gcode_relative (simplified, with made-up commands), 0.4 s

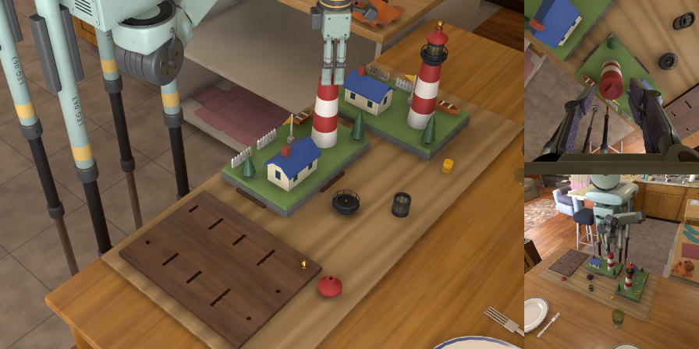R 535 226 233, 1 0 -100, 71 -71 1, 54. Base. Camera 1195 -737 996, -49 55 -68, 75 66 0

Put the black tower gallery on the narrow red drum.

G91 G1 X57.2 Y-45.1 Z5.3 A0.3 B0.2 C-1.9 S66.9
